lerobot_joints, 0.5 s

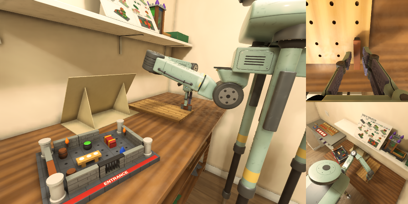R joints -7 108 86 123 73 84 -105, 450 -331 71, 0 0 -100, -17 -98 0, 28. Torso joints 618. Base. Camera 254 662 355, 41 -87 -28, -90 -44 6
{"j1.pos": -7.3, "j2.pos": 107.6, "j3.pos": 86.3, "j4.pos": 122.6, "j5.pos": 73.2, "j6.pos": 83.6, "j7.pos": -104.9, "grip.pos": 23, "t1.pos": 617.7, "forward.pos": 0.0, "left.pos": 0.0, "turn_left.pos": 0.0}

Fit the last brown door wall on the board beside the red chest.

{"j1.pos": -7.2, "j2.pos": 107.3, "j3.pos": 87.0, "j4.pos": 122.9, "j5.pos": 73.9, "j6.pos": 83.1, "j7.pos": -105.1, "grip.pos": 0, "t1.pos": 617.7, "forward.pos": 0.0, "left.pos": -0.2, "turn_left.pos": 0.0}
